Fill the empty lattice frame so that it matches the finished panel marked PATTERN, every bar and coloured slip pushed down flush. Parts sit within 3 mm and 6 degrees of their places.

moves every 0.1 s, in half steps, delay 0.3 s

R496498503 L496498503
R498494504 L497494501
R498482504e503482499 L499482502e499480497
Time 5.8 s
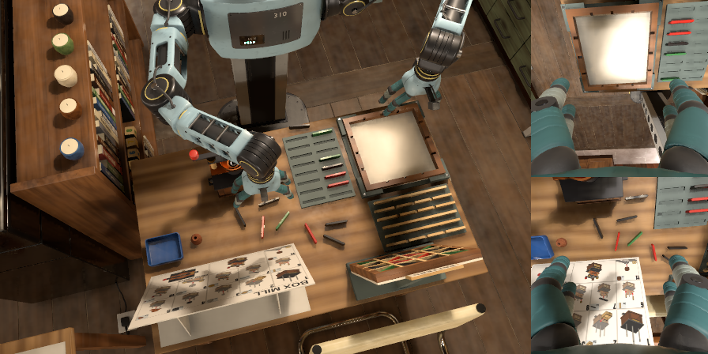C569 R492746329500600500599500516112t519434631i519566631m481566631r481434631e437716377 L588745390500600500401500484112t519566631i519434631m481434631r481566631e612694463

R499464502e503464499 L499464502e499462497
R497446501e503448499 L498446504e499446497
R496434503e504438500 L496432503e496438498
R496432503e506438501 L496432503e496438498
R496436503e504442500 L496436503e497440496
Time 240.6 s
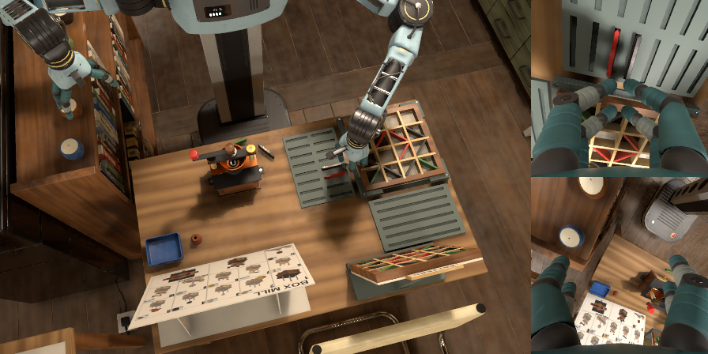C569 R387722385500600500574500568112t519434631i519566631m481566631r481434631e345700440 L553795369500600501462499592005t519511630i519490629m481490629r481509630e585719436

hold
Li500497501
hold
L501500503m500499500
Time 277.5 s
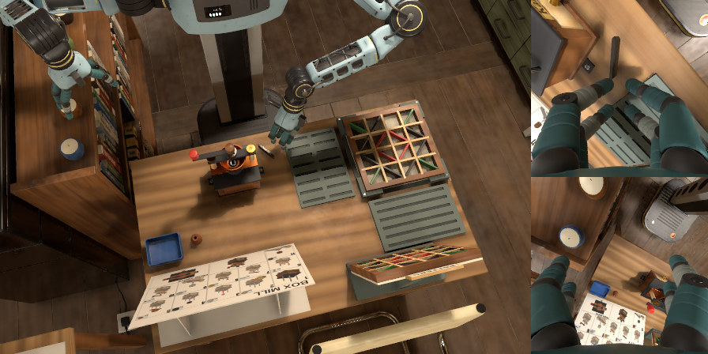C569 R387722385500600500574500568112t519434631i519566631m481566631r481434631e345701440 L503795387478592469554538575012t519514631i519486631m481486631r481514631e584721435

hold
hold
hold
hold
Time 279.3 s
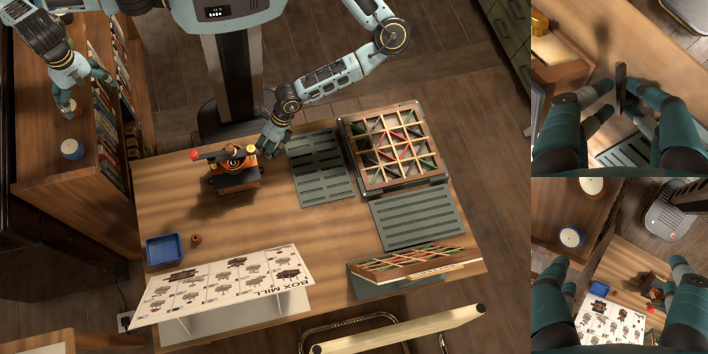C569 R387722385500600500574500568112t519434631i519566631m481566631r481434631e345701440 L495807385474592471562539568012t519514631i519486631m481486631r481514631e575728428

Lt500496500i500505500m500505500r500495500
Lt500495500i500506500m500506500r500495500
Lt500499500i500502499m500502499r500498499
Lt500488494i500519490m500519490r500481490
Lt500478486i500535475m500535475r500466476
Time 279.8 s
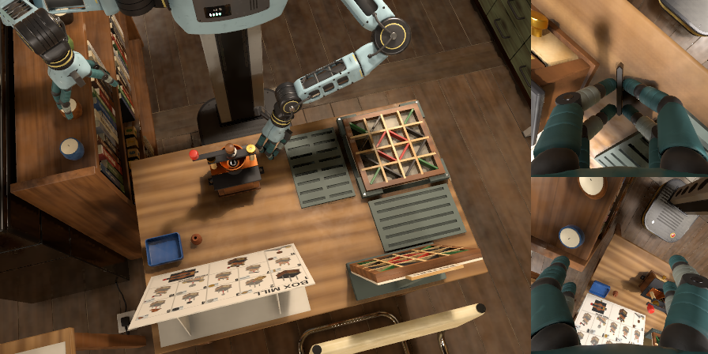C569 R387722385500600500574500568112t519434631i519566631m481566631r481434631e345701440 L495807385474592471562539568006t519511631i519489631m481489631r481511631e575728428

Lt500471480i500542464m500542464r500458464
hold
hold
Lr500460466
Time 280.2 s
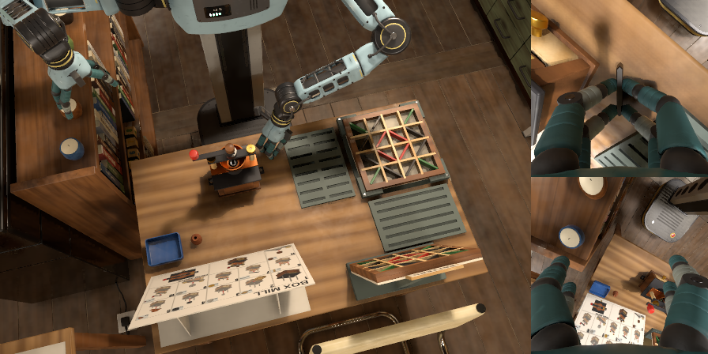C569 R387722385500600500574500568112t519434631i519566631m481566631r481434631e345701440 L495807385474592471562539568001t519509630i519492631m481492631r481509631e575728428

hold
L503500502
L505500503
hold
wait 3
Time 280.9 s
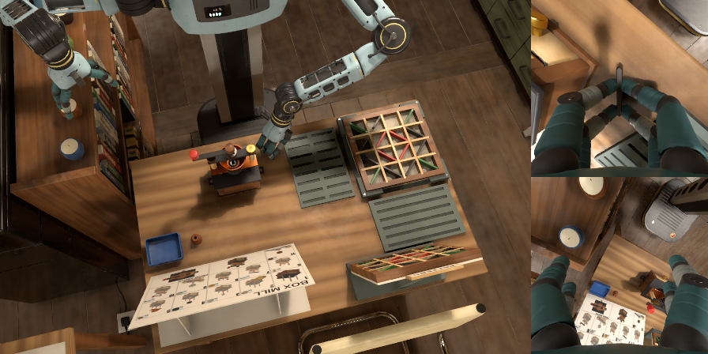C569 R387722385500600500574500568112t519434631i519566631m481566631r481434631e345701440 L496807385474592471562539568000t519508630i519492631m481492630r481508630e575728428

L501494503
L501490503
L501482503
L502476501
L502470501
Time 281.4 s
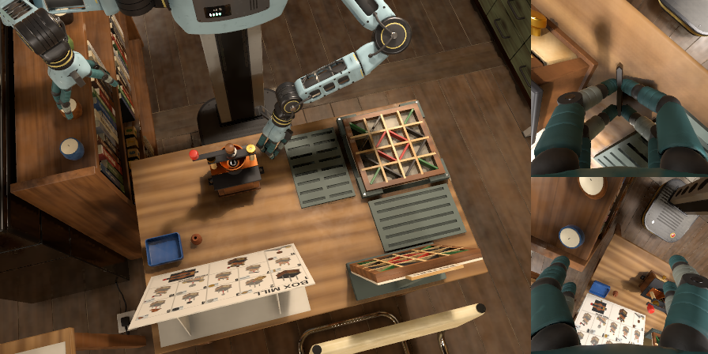C569 R387722385500600500574500568112t519434631i519566631m481566631r481434631e345701440 L496807385474592471562539568000t519508630i519492631m481492630r481508630e575727429

L501466503
L501468503
L501472503
hold
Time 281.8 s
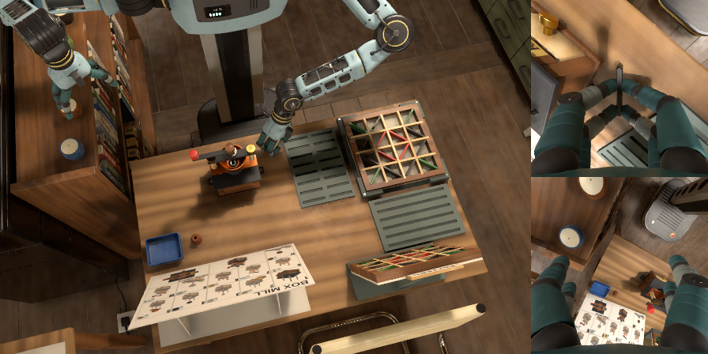C569 R387722385500600500574500568112t519434631i519566631m481566631r481434631e345701440 L496802385474592471562539568000t519508630i519492631m481492630r481508630e577725429

L502490501
hold
hold
hold
